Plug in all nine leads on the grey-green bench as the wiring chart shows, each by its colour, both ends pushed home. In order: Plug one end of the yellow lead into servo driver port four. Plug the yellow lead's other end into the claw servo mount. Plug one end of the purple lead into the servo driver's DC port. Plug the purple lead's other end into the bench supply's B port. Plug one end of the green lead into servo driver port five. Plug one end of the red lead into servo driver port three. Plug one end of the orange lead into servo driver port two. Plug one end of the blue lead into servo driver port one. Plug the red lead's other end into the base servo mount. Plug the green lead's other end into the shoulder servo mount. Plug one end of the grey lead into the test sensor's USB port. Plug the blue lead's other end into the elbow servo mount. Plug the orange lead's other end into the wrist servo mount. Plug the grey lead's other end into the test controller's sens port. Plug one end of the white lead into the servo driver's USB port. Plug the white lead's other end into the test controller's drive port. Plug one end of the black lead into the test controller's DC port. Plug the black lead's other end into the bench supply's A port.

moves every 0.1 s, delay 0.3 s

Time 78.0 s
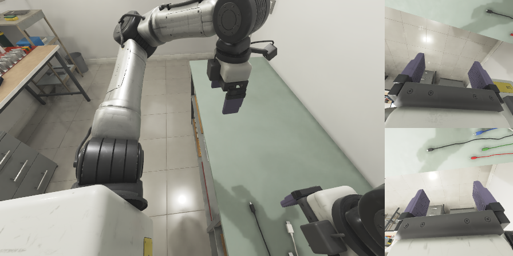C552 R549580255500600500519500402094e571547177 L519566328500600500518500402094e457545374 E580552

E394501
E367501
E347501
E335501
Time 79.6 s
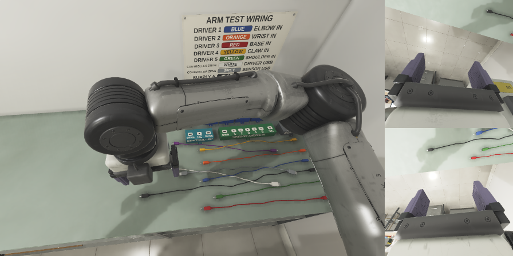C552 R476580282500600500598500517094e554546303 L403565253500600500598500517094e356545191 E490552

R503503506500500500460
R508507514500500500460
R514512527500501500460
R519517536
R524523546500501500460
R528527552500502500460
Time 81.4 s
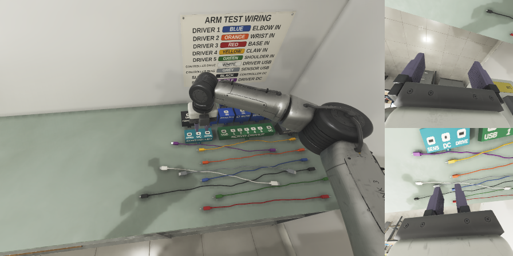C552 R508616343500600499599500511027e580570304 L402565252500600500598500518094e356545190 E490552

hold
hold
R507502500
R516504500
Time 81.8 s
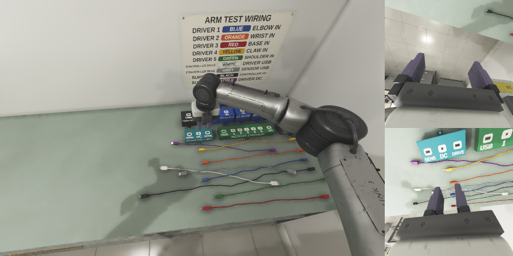C552 R510619347500600500599500511027e580572305 L402565252500600500598500518094e356545190 E490552

R530508501500499499500
R541510501499497498500
R550512500495489493500e527499492
R554512500492480487500
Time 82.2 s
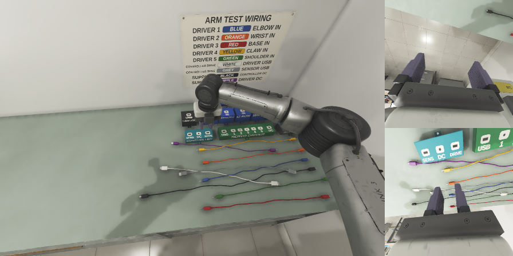C552 R513620347500600500599500511027e583573304 L402565252500600500598500518094e356545190 E490552

R552511501490475483500
R548511501489473482500
R546510501489473482500
R547509501490472482500
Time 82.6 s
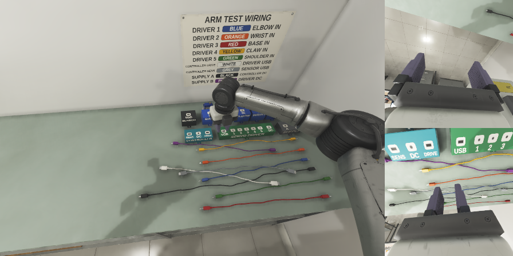C552 R532624348510599495596492526027e593573301 L402565252500600500598500518094e356545190 E490552

R547509502490473482500e506494498
R546509502489473482500
R546509503489473482500
R546510503490473482500
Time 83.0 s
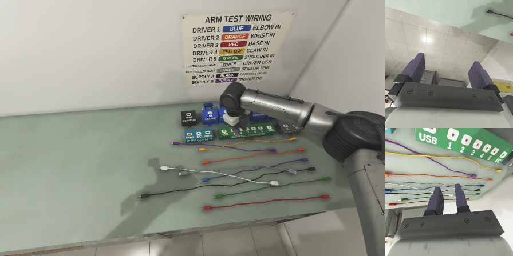C552 R552629348537592490575477562027e596572300 L402565252500600500598500518094e356545190 E490552

R546509503490473482500
R545509504490473482500
R544509505489473482500e515496494
R543510505489473483500e515493491
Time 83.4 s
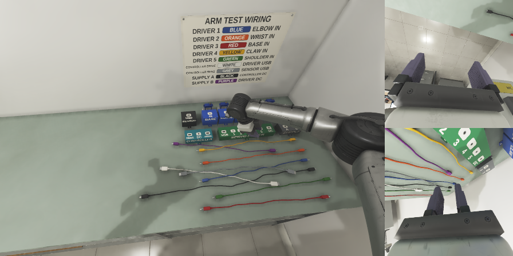C552 R571634349562578496539473588027e600572298 L402566252500600500598500518094e356546190 E490552

R544511505490473483500
R544512505491474483500e522503488
R544516505492479486500e524513485 Le500500500
R543519505494485490500e525519483
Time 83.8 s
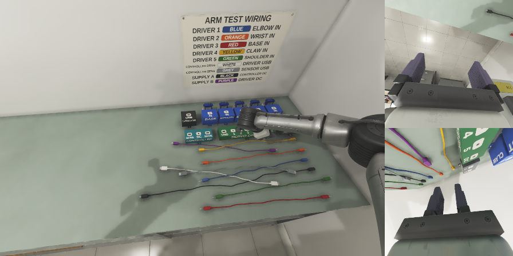C552 R590637351578561513496484599027e606570295 L402565252500600500598500518094e356545190 E490552

R536519505497492495500e518519487
R527519504e511517491
R516515504e506514494
R509511502e503511496
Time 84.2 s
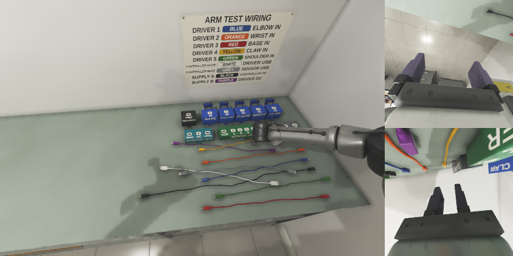C552 R608643354582548532465499594027e615574290 L402565252500600500598500518094e356545190 E490552

R504506501e501508499
R502503501
hold
hold
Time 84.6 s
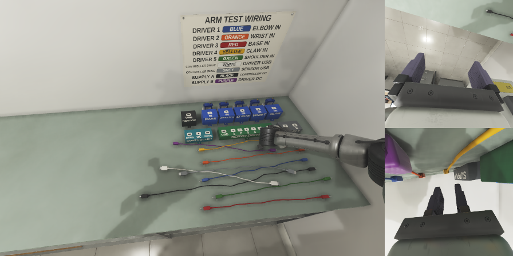C552 R616650355582547533462500593027e618580287 L402566252500600500598500518094e356545190 E490552

hold
R503501501500502502497
R507502502499505504500
R511503504498510507500
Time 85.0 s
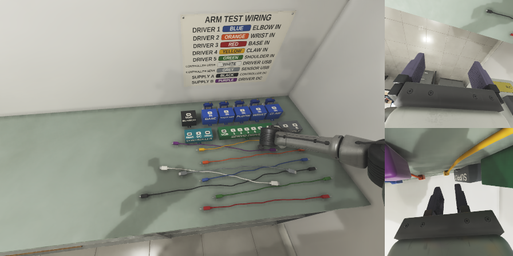C552 R616650355582547533462500593027e618580287 L402565252500600500598500518094e356545190 E490552

R513504505498514509500
R513505505498515510500
R513507504497514510500
R514511503498509507500
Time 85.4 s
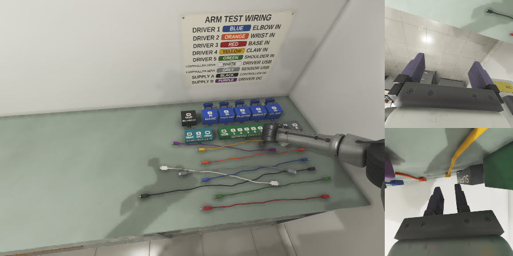C552 R620651356581553524472499596024e618581287 L402565252500600500598500518094e356545190 E490552

R513513503499504503500
R509512502
R503509501
R501505500
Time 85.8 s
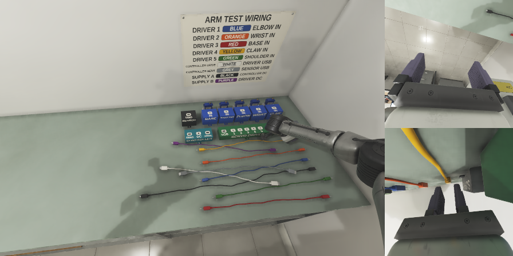C552 R625654358577563509488500599024e616583288 L402565252500600500598500518094e356545190 E490552

hold
hold
R500500500500500500476
hold
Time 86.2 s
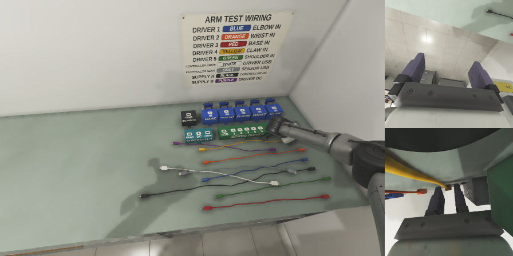C552 R627658358577563509488500599024e615586289 L402565252500600500598500518094e356545190 E490552

hold
hold
hold
hold
hold
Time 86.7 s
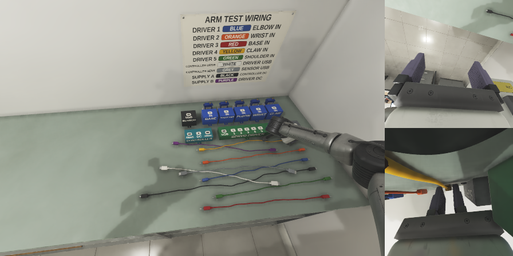C552 R627658358577563509488500599015e615586289 L402565252500600500598500518094e356545190 E490552

hold
R500493500
R499484500501501501500
R497473500504504505500
R494467500508509509500e513480493
R489469500512514515500e513482493
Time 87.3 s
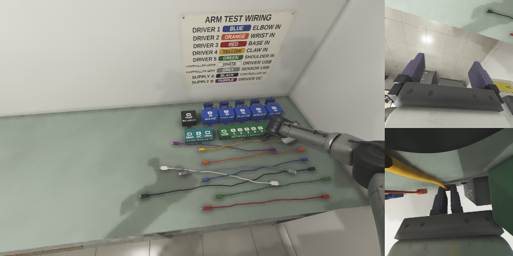C552 R627657358577563509488500599011e615585288 L402565252500600500598500518094e356545190 E490552

R483476501515518520500e512486492
R479483501517520522500
R477485501518520522500
R474487501518520522500
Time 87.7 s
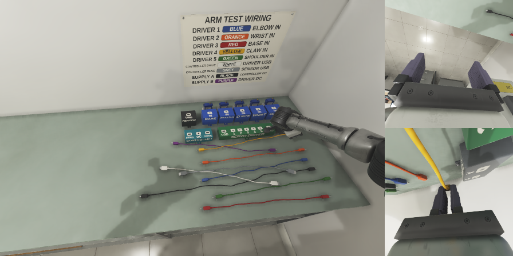C552 R624645358570571508500489599011e620579286 L402565252500600500598500518094e356545190 E490552

R473489502517520522500
R472491503517520522500
R471491503518520523500
R472492503518520523500
